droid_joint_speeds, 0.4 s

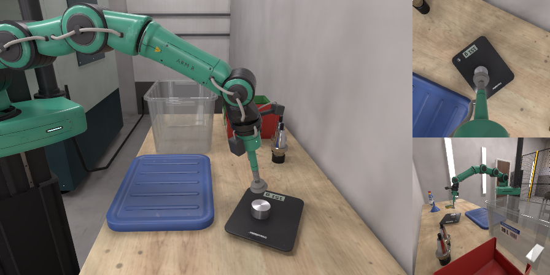R joints -37 67 -1 51 11 51 135, 567 432 106, 9 25 -96, 97 -26 2, 40. Torso joints 846. Camera 876 -79 489, -64 66 -39, 72 69 0

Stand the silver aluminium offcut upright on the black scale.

[0.01, -0.11, 0.00, 0.07, 0.00, 0.05, -0.01, 0.00, 0.000]
